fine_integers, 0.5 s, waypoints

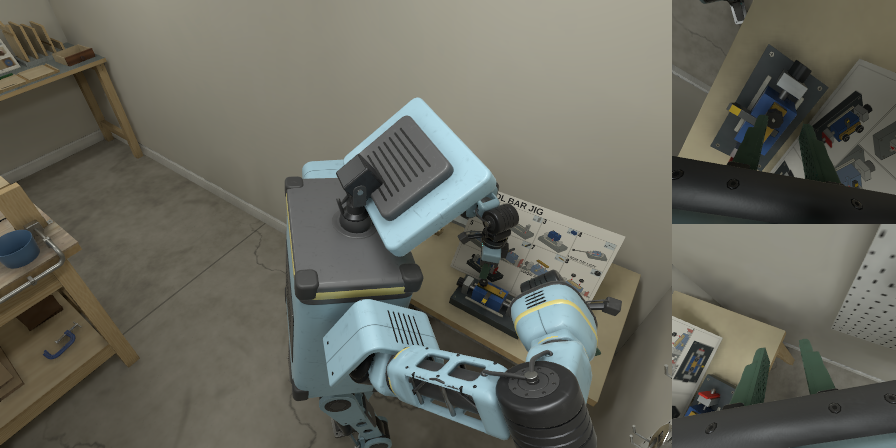R 460 -260 324, 63 -14 -77, -23 -97 -1, 34. L 421 104 145, -1 0 -100, 44 90 0, 36. Base. Camera -102 -642 1125, 8 72 -69, 99 -15 -5
45955,-25993,32426,28666,-3448,10445,3426,42088,10428,14475,-7091,-30504,11,3583,0,0,0

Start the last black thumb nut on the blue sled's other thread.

45940,-25947,32426,28662,-3445,10441,3426,40812,24514,22636,-4094,-31092,-62,4053,-8,4,-2
